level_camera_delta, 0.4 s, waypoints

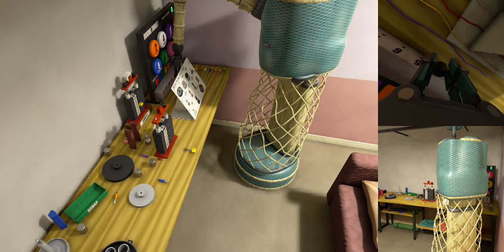R -166 1081 1761, -11 99 -1, 4 0 -100, 30. Base. Camera 1194, -5 69 72, 100 7 0

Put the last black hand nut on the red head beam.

R507343498500500500470 B500500500
